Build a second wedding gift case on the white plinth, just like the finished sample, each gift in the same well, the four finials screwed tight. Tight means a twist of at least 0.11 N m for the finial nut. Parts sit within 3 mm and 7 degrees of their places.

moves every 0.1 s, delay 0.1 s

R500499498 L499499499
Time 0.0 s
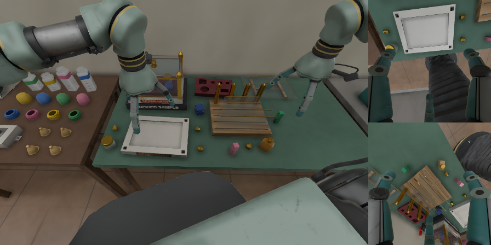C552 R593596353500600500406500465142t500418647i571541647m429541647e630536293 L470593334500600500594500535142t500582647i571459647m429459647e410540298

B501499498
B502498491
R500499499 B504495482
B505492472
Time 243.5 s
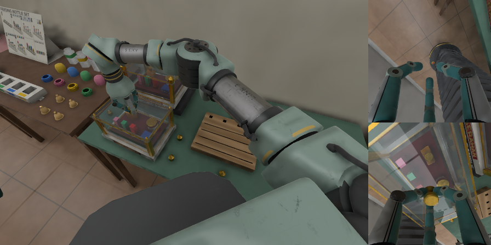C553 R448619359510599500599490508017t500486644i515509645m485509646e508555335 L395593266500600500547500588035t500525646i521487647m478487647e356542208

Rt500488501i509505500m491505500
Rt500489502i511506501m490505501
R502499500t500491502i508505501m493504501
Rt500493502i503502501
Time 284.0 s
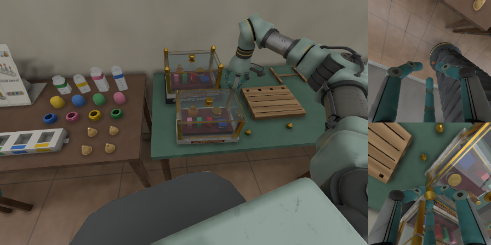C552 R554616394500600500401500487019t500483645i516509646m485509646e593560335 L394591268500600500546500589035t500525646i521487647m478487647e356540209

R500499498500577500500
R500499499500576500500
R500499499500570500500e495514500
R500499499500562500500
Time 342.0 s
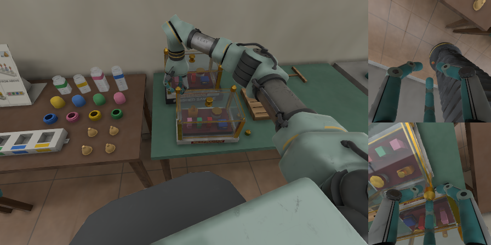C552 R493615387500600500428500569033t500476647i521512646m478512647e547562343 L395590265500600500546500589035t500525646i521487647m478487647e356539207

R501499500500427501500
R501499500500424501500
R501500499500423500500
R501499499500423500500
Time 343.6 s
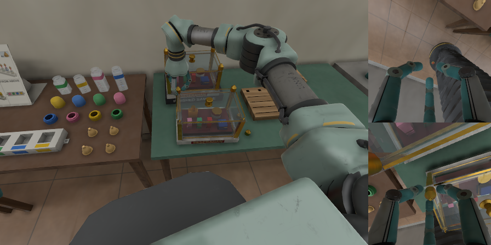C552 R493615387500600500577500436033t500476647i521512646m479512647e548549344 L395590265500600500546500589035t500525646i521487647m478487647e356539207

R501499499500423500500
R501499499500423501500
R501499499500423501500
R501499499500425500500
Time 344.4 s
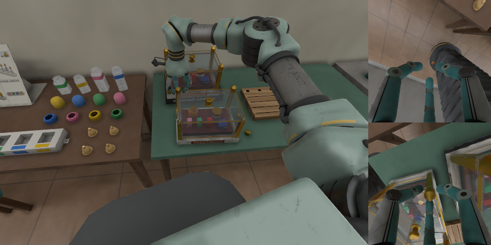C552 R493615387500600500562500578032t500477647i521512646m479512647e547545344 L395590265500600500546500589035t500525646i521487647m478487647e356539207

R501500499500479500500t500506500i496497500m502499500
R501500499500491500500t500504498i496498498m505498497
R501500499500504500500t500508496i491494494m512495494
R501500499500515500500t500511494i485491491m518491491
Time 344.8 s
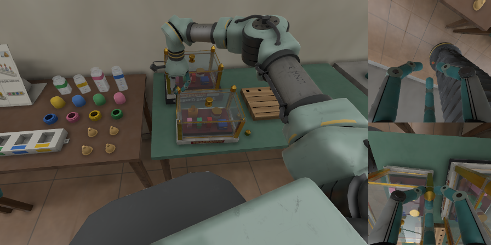C552 R493615387500600500536500593021t500482647i516510647m482509647e546544344 L395590265500600500546500589035t500525646i521487647m478487647e356539207

R501500499500529500500i486491492
R501499499500542500500m516492492
R500499499500556500500e501509500
R500499499500566500500i485493492
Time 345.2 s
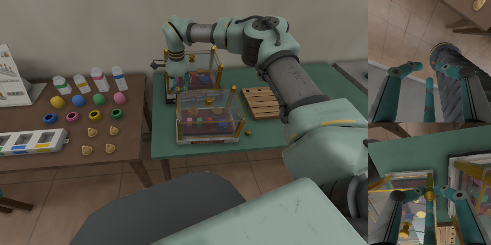C552 R493615387500600500557500582019t500483646i515508646m484509646e546545344 L395590265500600500546500589035t500525646i521487647m478487647e356539207

R500499499500573500500m515491492
R501499499501576500500t500512495i483492491m517490491
R501499499501577500500t500513493i481491489m519489489
R501499499501577500500t500515493i479490488m521488488
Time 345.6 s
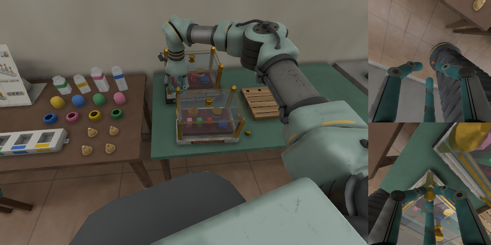C552 R493615387500600500597500522019t500483646i515509646m484509647e547547344 L395590265500600500546500589035t500525646i521487647m478487647e356539207

R501499499500577500500
R501499500500577500500t500514493
R501499499500577500500
R501499499500577500500
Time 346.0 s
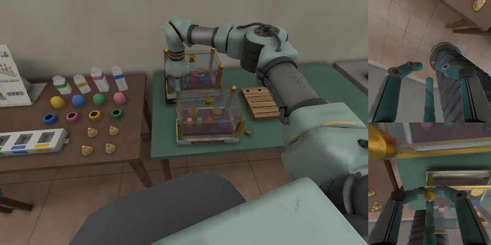C552 R493615387500600500583500444019t500484646i515509646m484510646e548549344 L395590265500600500546500589035t500525646i521487647m478487647e356539207

R500499499500577500500
R500499499500577500500
R500499499500577500500
R500499499500577500500
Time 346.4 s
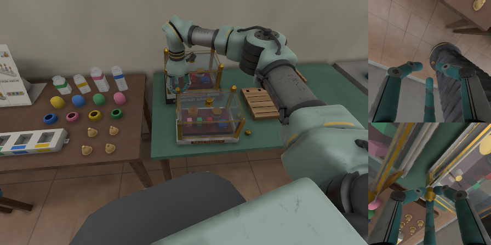C552 R493615387500600500515500401019t500484646i515509646m485510646e548552344 L395590265500600500546500589035t500525646i521487647m478487647e356539207

R500499499500577500500e498512500
R500499499500577500500i478491488m520487488
R500499498500577500500
R500499499500577500500
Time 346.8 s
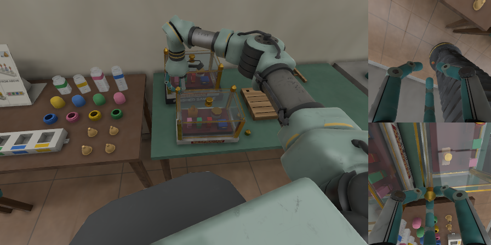C552 R493615387500600500437500422019t500484646i515508646m485509646e548555344 L395590265500600500546500589035t500525646i521487647m478487647e356539207

R500499499500577500500
R500499499500577500500
R500499499500577500500
R500499499500575500500
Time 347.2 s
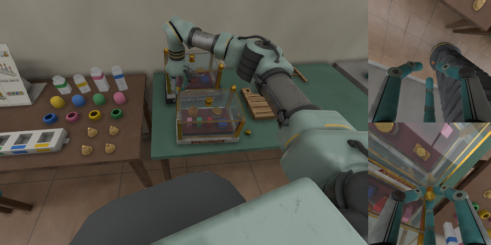C552 R492616391500600500400500493019t500484646i515509646m484509647e547559347 L394591268500600500546500589035t500525646i521487647m478487647e356540209

R500499499500569500500e496514498
R500499499500561500500
R500499499500548500500i478492488m520488488
R500499499500535500500
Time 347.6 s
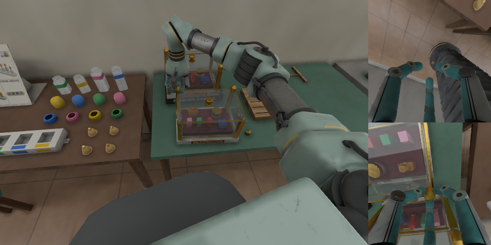C552 R493615387500600500423500564019t500483646i515508646m485509647e547562343 L395590265500600500546500589035t500525646i521487647m478487647e356539207

R500499499500521500500i477494487
hold
Rm518485488
hold
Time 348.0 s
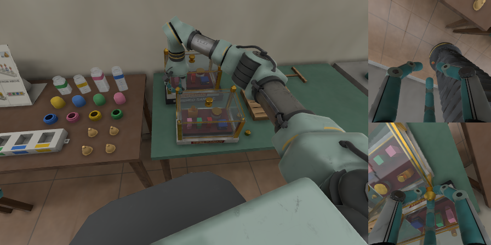C552 R493616387500600500446500584019t500484646i516507646m486511646e547564343 L395591265500600500546500589035t500525646i521487647m478487647e356539207

Ri476495487m517484488
hold
Rt500510495i483495491m513489492
Rt500503499i495499498m504497498
Rt500499500i501500500m499501500
Rt500498500i502501500m498501500
Rt500497500i503502500m497502500
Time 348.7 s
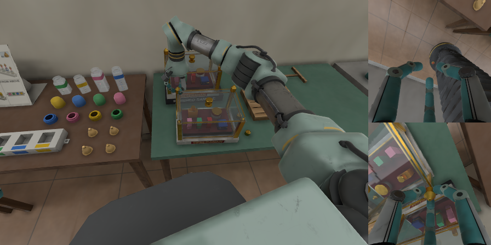C552 R493616387500600500446500584022t500482647i517507647m484512647e547564343 L395591265500600500546500589035t500525646i521487647m478487647e356539207

Rt500496500i503503500m497502500
Rt500495500i503504500m496501500
hold
Rt500498500m498499500
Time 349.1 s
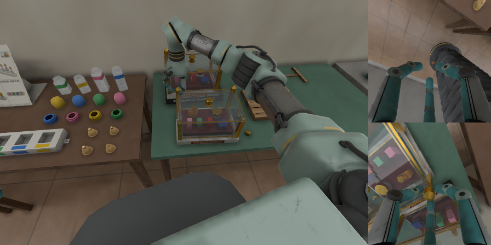C552 R493616387500600500446500584031t500477647i520510646m481513647e547564343 L395591265500600500546500589035t500525646i521487647m478487647e356539207

Rm499499500
R501499499501499500500m499499500
R501499499501496500500
R501499499500490500500
R501499499500482500500
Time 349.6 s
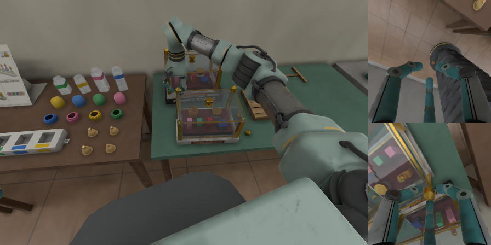C552 R493616387500600500445500583033t500476647i521512646m479512647e547564343 L395591265500600500546500589035t500525646i521487647m478487647e356539207

R501498500500476500500
R501498500500471500500
R501498500500470500500t500505500i496498500m505497500
R501499499500474500500t500512500i490495500m511494500
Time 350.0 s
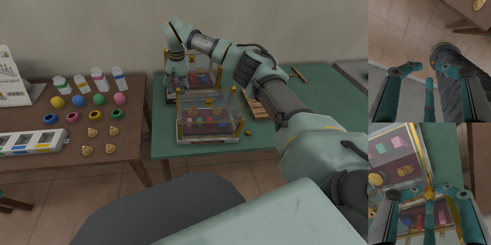C552 R493615387500600500426500567033t500476647i521512646m479512647e547563343 L395591265500600500546500589035t500525646i521487647m478487647e356539207

R501500499500480500500i490495500
Rt500504498i495497498m506497497
R500501499500495500500t500510493i487492491m514492490
R500501499500502500500t500518488i478486483m524486481
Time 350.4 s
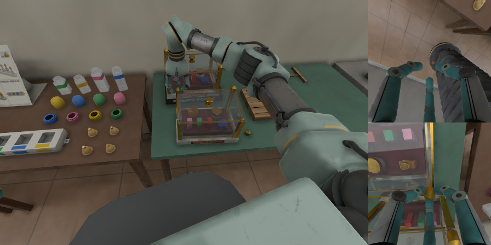C552 R493615387501600500413500550021t500482647i516510647m484509648e547561343 L395591265500600500546500589035t500525646i521487647m478487647e356539207

R500500499500508500500t500522487i474484481m528485480
R501499499500511501500t500515492i483489489m520490488
R501499499500513501500t500514493i484490490m518490489
R501499499500513500500i483490490m518489489
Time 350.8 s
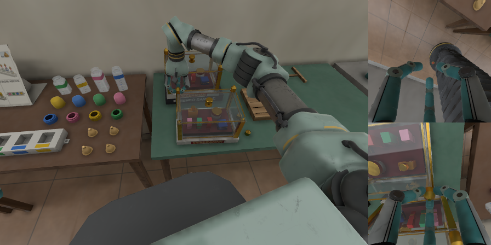C552 R493616387500600500417500556019t500482646i515508645m486509646e547562343 L395591265500600500546500589035t500525646i521487647m478487647e356539207

R500499499500513500500t500517491i479489487m520487486
R500499498500513500500t500519490i476488484m522485484
R500499498500513500500t500521488i473487482m524483482
R500498498500514500500
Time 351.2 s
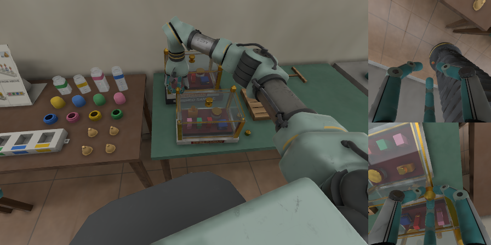C552 R493616387500600500426500567019t500483645i516507645m487510645e547562343 L395591265500600500546500589035t500525646i521487647m478487647e356539207

R500498498500514500500m522482483
R500498498500514500500i472489482
R500498499501513500500
R499498499501513500500t500520489i471491482m521479483
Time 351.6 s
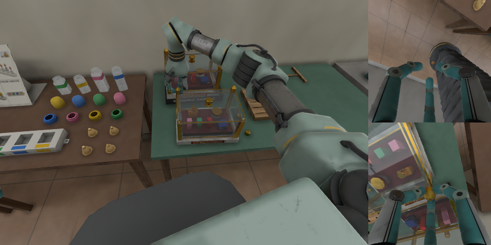C552 R493616387500600500436501577018t500483645i517506645m488511645e547563343 L395591265500600500546500589035t500525646i521487647m478487647e356539207

R499498499500513500500
hold
Ri470492482m520478483
hold
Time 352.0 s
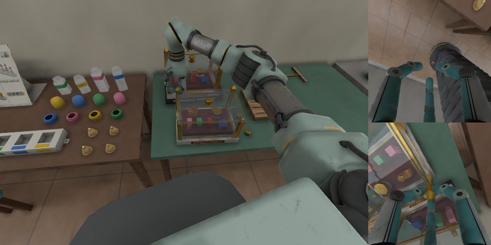C552 R493616387501600500446501584018t500483645i517505645m488511645e547563343 L395591265500600500546500589035t500525646i521487647m478487647e356539207

Ri470493482m519477482
hold
hold
Rt500515493i478494488m515483488
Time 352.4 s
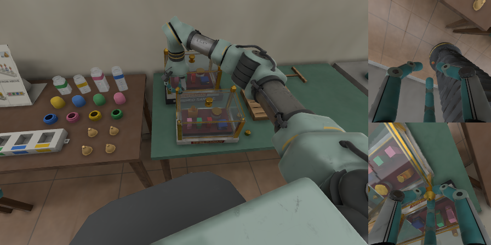C552 R493616387501600500446501584018t500483645i517505645m487511645e547563343 L395591265500600500546500589035t500525646i521487647m478487647e356539207

Rt500504498i493499497m504495497
Rt500499500i501500500m499500500
Rt500498500i502501500m498501500
R501499499t500497500i503502500m498501500
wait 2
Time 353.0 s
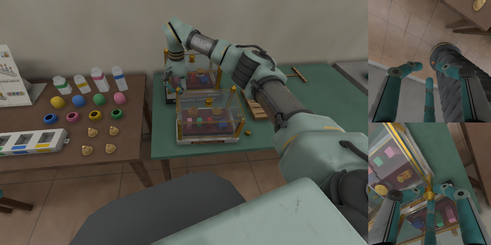C552 R493616387500600500447501585025t500479646i519507645m484513646e547563343 L395591265500600500546500589035t500525646i521487647m478487647e356539207

Ri501501500
hold
R501499499501496500500t500499500i501502500m497500500
R501498499501491500500t500498501i501503501m496500501
R501498499500482500500t500497501i501504501m496500501
R501498499500475500500m497500501
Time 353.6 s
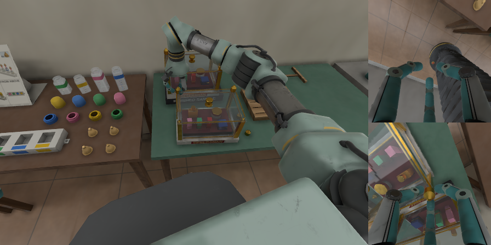C552 R493616387501600500444500583028t500478646i520509646m482513646e547563343 L395591265500600500546500589035t500525646i521487647m478487647e356539207

R501499499500471500500
R501499499500470501500t500505500i496499500m504496500
R501500499500474501500t500512500i490495500m510493500
R501500499500480500500
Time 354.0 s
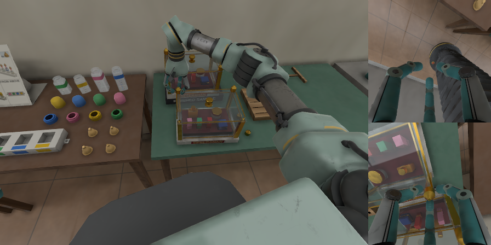C552 R493615387500600500423500564031t500477647i521511646m480512647e547562343 L395591265500600500546500589035t500525646i521487647m478487647e356539207

R501500500500488500500t500503498i495497498m506497497
R500501500500495500500t500511493i486492491m516491489
R500501500500502500500t500519487i477486482m526485480
R501500499500508500500t500516492i482489488m521489487
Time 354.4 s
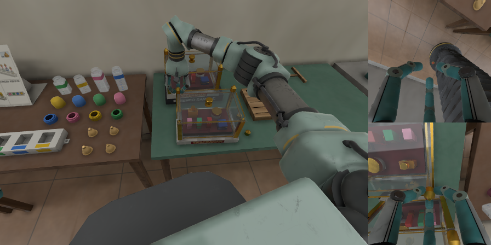C552 R493616387500600500413500550020t500482646i515509646m484508647e548561343 L395591265500600500546500589035t500525646i521487647m478487647e356539207

R501499499500511500500t500516492m521490487
R501499499500513500500t500515493i484490490m519490489
R500499499500513500500i483490490
R500499499500513500500
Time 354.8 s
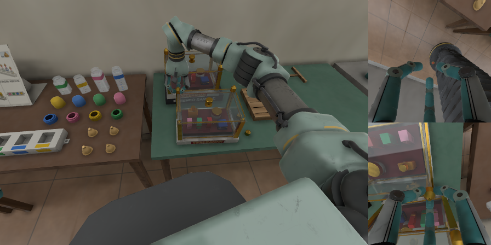C552 R493616387500600500418500558019t500483646i515508646m486509646e547561343 L395591265500600500546500589035t500525646i521487647m478487647e356539207

R500499499500513500500t500516492i480491488m519487487
R500499498500514500500t500518490i477490486m521485485
R500499498500514500500t500520489i474489483m523483483
R500499498500514500500t500521488i472488482m523482482
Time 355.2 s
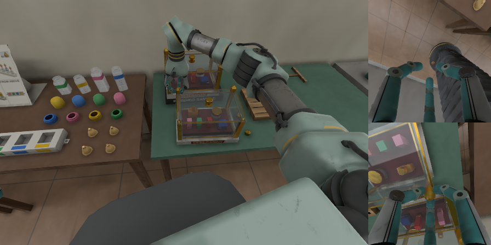C552 R493616387500600500427500569019t500482646i517507646m487510646e547562343 L395591265500600500546500589035t500525646i521487647m478487647e356539207

R500499498500513500500i472489482m522481482
R500499498500513500500i471490482
R499498498500514500500m520479483
R499498498500513500500
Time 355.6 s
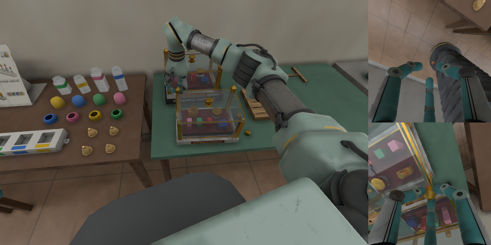C552 R493616387501600500438500578018t500483645i517506645m489511645e547563343 L395591265500600500546500589035t500525646i521487647m478487647e356539207

R499498498500510501500i470491482
hold
Ri470492482m519477483
hold
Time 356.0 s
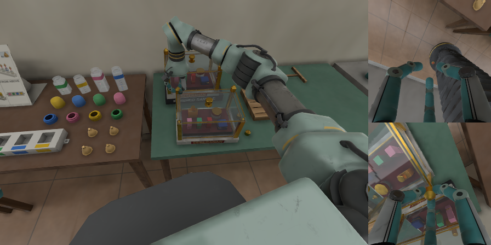C552 R493616387500600500446500584018t500483645i517506645m488511645e547563343 L395591265500600500546500589035t500525646i521487647m478487647e356539207

hold
Rt500515492i478494488m515483488
Rt500504498i493499497m505494497
Rt500499500i501500500m499500500
Rt500498500i502501500m499501500
Rt500497500i503502500m498501500
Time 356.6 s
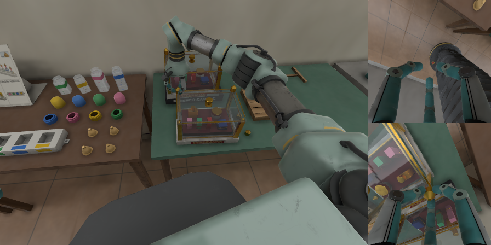C552 R493616387500600500447500585021t500481646i517506646m486512646e547563343 L395591265500600500546500589035t500525646i521487647m478487647e356539207

Rt500497500i504502500m498501499
Rt500497500i503502500m498501499
Rt500499500
Ri501501500m497501500
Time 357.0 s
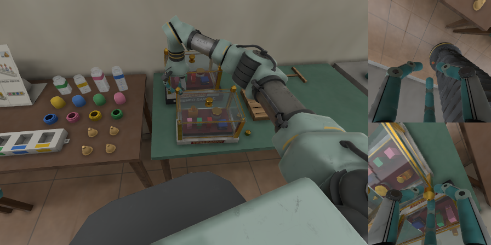C552 R493616387500600500447500585027t500478646i521508646m484514646e547563343 L395591265500600500546500589035t500525646i521487647m478487647e356539207

Rt500499501i501503501m496500501
Rt500498501m496499501
Ri500503501
Ri500502500m498499500
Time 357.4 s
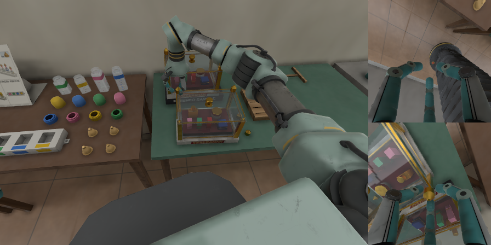C552 R493616387500600500447500585032t500476647i522510646m480513646e547563343 L395591265500600500546500589035t500525646i521487647m478487647e356539207

Rt500499500i500502500
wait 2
R501498499
R501491499
R501482499
R503470498500496500500
